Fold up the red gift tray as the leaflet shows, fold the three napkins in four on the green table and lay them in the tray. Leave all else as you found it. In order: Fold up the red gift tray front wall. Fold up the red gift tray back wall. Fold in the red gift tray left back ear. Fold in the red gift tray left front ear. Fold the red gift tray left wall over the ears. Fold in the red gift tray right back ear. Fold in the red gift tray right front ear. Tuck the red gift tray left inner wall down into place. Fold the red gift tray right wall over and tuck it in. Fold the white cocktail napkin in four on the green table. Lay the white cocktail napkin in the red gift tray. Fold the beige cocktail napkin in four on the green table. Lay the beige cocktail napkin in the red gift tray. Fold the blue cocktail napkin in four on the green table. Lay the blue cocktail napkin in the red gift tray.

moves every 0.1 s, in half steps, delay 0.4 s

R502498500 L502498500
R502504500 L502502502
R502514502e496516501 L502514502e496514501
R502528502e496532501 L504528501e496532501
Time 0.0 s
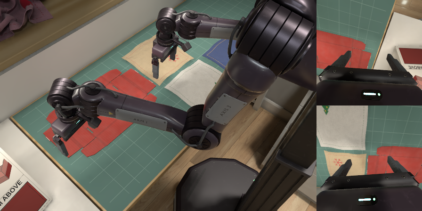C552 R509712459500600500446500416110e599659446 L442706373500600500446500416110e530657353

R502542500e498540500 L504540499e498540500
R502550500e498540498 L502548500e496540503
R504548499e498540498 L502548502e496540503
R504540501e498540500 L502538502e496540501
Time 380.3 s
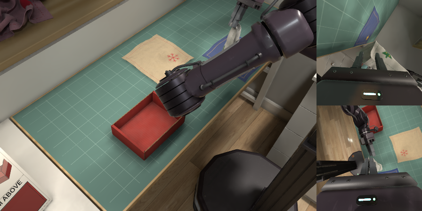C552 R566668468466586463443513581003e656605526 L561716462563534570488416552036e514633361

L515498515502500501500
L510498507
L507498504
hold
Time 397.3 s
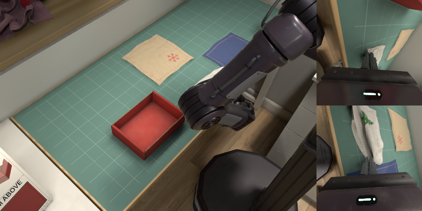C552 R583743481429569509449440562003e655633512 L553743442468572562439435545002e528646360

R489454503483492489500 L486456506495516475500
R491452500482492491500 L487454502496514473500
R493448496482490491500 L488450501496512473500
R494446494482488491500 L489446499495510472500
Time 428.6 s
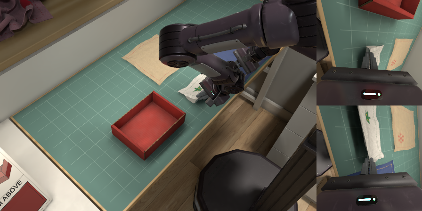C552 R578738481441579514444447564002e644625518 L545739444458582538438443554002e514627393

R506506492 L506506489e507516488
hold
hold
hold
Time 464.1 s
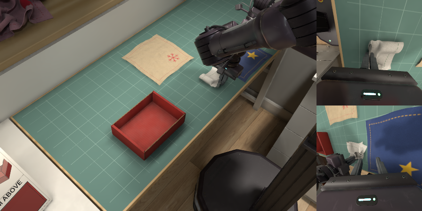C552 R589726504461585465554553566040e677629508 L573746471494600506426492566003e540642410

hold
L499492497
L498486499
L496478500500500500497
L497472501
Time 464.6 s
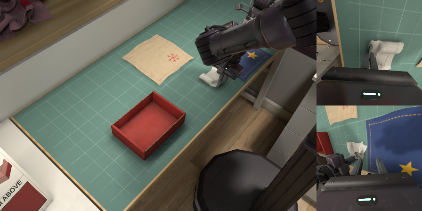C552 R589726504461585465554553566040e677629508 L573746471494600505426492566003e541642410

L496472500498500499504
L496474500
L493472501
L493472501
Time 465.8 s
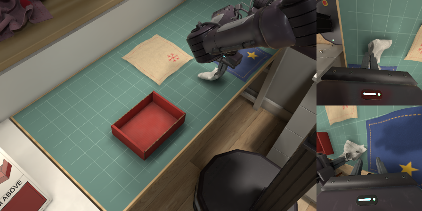C552 R589726504461585465554553566040e677629508 L569731473496600504427494568004e534637410

hold
hold
L499498497
hold
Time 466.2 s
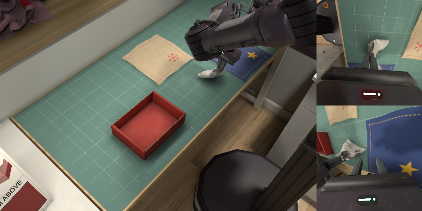C552 R589726504461585465554553566040e677629508 L568729474496600503428495569003e533637410

hold
hold
L501498498500500500495
hold
hold
L500500496
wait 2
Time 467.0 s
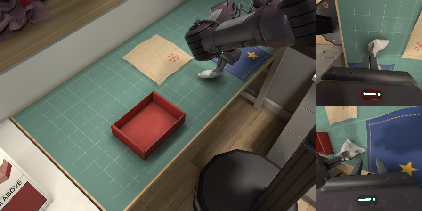C552 R589726504461585465554553566040e677629508 L568729474496600503428495569003e533637410

L499498497
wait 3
L497488496500504500500
L491476495500510500500
L483464493498514499500
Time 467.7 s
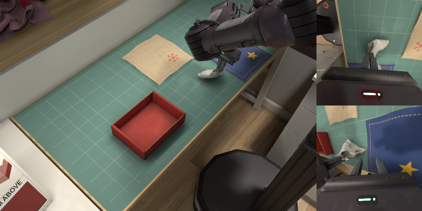C552 R589726504461585465554553566040e677629508 L567729474496600503428495569003e533637410

L481458490498518499500
L479458489498522499500
L478462486498522499500e470466505
L475468482498524499500e464458503
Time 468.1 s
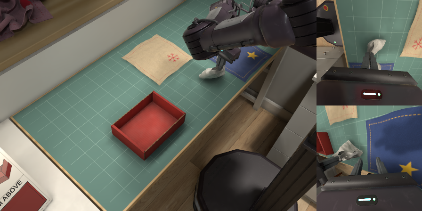C552 R589726504461585465554553566040e677629508 L566725473496600503431495573003e532636409

L474472481500526500500e464458499
L472474476500526500500e463456494
L471474473501526498500e462454491
L469474470501526498500e461456484
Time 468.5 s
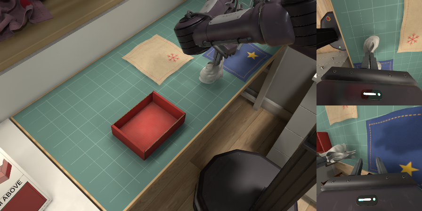C552 R589726504461585465554553566040e677629508 L561717471498600503444496583003e526630409

L468476467501528498500e466464475
L467478464499530497500
L465480463501530498500
L464482462501530498500
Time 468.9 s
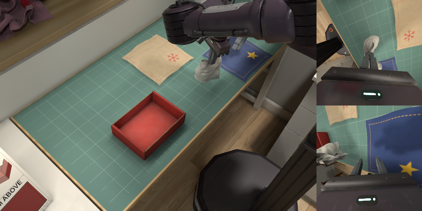C552 R589726504461585464554553566040e677629508 L555711466499600503462496592003e517621407

L462484461501530498500
L462488461501530498500
L462490461501530498500
L462492461501528498500
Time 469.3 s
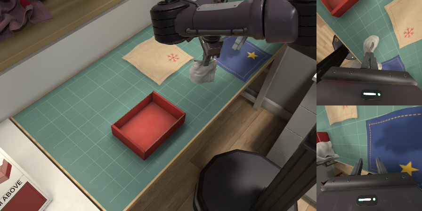C552 R589726504461585464554553566040e677629508 L546706458501600504487496599003e507613396

L459494462501528498500
L456496463503532499500
L456498460503534499500
L455498458504536500500
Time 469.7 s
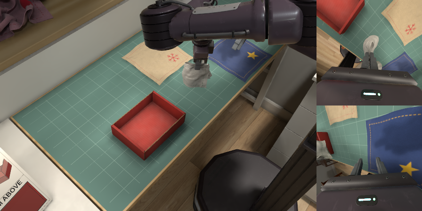C552 R589726504461585464554553566040e677629508 L538704451503600504507496600003e504609389

L453498461504536500500
L453498461504534500500
L454498459504532500500
L456498460504528500500
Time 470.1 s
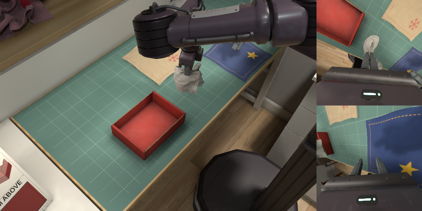C552 R589726504461585464554553566040e677629508 L528703443505600504532494595003e500605378

L459498462504524500500
L464498465504516500500
L469500470503510499500
L472508471503508499500
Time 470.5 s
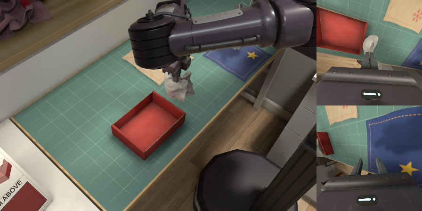C552 R589726504461585465554553566040e677629508 L518703434507600506555491583003e499601366

L476514473503506499500
L479520475503504499500
L480524478503502499500
L484522483
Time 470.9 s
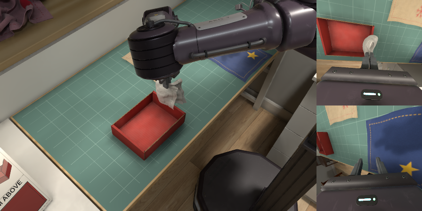C552 R589726504461585465554553566040e677629508 L509704426508599508564488576003e500599355

L491516486503500499500
L498508492
hold
hold
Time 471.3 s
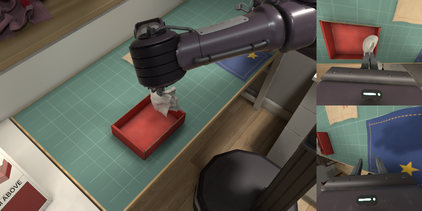C552 R589726504461585465554553566040e677629508 L505708422509599510566487574003e501599352

hold
hold
L502498501
L504498502
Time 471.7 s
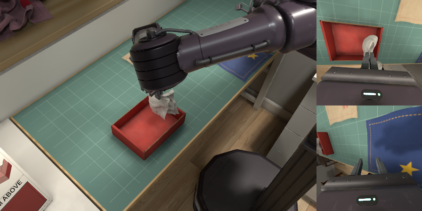C552 R589726504461585465554553566040e677629508 L504710421509599511566486574003e501600351

hold
hold
hold
hold
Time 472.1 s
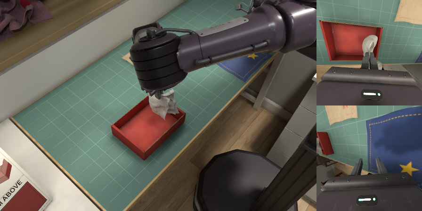C552 R589726504461585465554553566040e677629508 L504710421509599511566486574003e501600351

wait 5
L503508499
L503518499502500496500
L501526498505502496500
L499530497507502495500
L500530496507500495500
L500528496507500495500
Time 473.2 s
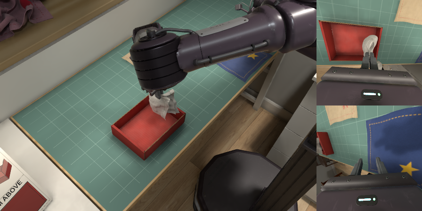C552 R589726504461585465554553566040e677629508 L504711422510599511565485574003e501601352

L495524493508500493500
L491522486508500493500
L487518482510500494500
L485516478511500492500
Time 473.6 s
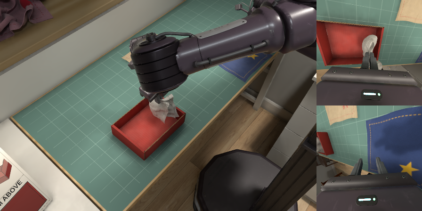C552 R589726504461585465554553566040e677629508 L504717421514598515565480573003e502603352

L481516476509500491500
L483518477509500491500
L484518480508500493500
L485518481508500493500
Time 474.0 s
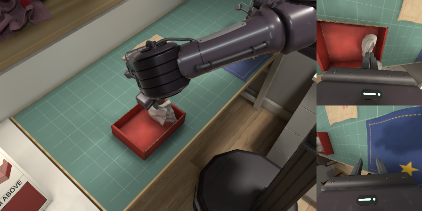C552 R589726504461585465554553566040e677629508 L502723419519596521564472571003e503605350

L487518482509500491500
L485518481508500493500
L485520481508500493500
L487520482507500495500
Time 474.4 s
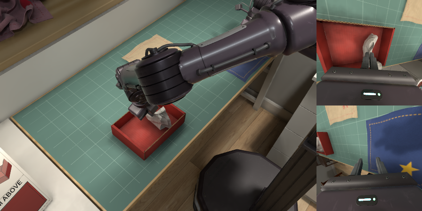C552 R589726504461585465554552566040e677629508 L498727414525593527562463569003e504607348

L489522483506500497500
L488522484505500496500
L488524484505500496500
L490524485504500497500
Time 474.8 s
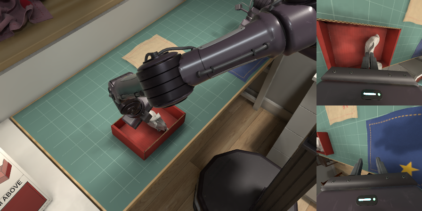C552 R589726504461585465554553566040e677629508 L494732409531589534559454566003e505611349

L493520487504500497500
L497514494
L500508496
hold
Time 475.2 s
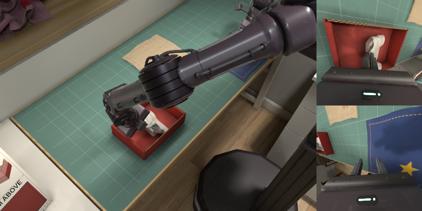C552 R589726504461585465554552566040e677629508 L491737407534587537558450565003e505614352

L501498498
hold
hold
L500498500
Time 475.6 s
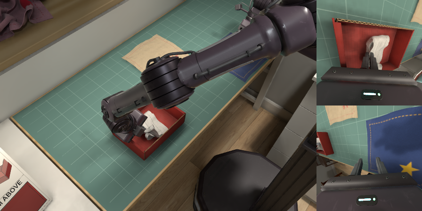C552 R589726504461585465554552566040e677629508 L490741405535586538557448564003e506618354

L496500503499500502500
L494500503496500503500
L492500502496500503500
L494500503
L496500503499500502517
L499496502498500504500
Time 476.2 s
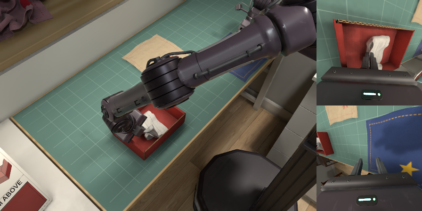C552 R589726504461585465554552566040e677629508 L489741405534586538557449564003e506618354

L503494499496500503500
hold
hold
hold
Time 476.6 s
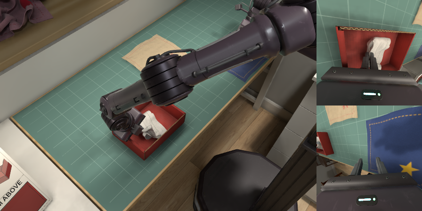C552 R589726504461585465554553566040e677629508 L487741406533587536558451565003e506618356

hold
hold
hold
hold
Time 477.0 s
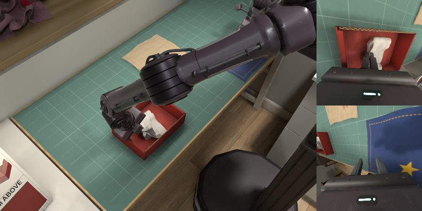C552 R589726504461585465554553566040e677629508 L487741406532588535559453566004e506617356

hold
L497496494494500506500
L491492488489500512500
L486486483486500513500
L487482482483500514500
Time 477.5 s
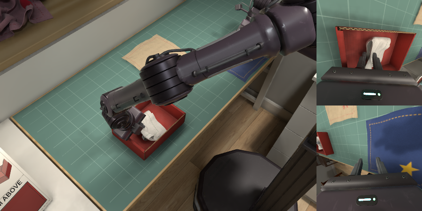C552 R589726504461585465554553566040e677629508 L487741406532588535559453566020e506617356

L492476485486500513500
L495470488489500508503
L497468489492500507500
L499466493494500508500e495470488
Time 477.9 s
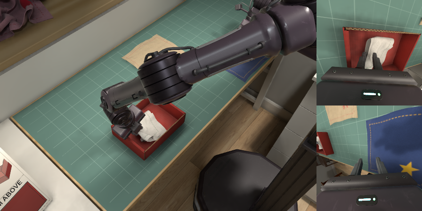C552 R589726504461585465554553566040e677629508 L484738403523594525563466570020e504613353

L501468494494500506500
L504470497496500507500
L510474498496500507500
L513474498498500508504
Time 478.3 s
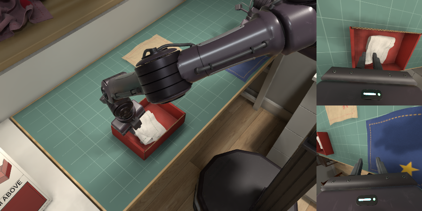C552 R589726504461585465554553566040e677629508 L483731401517597519565475572023e503606349

L516474500502500510500
L519474499501498512500
L525476500502498513500
L527478501503500511503
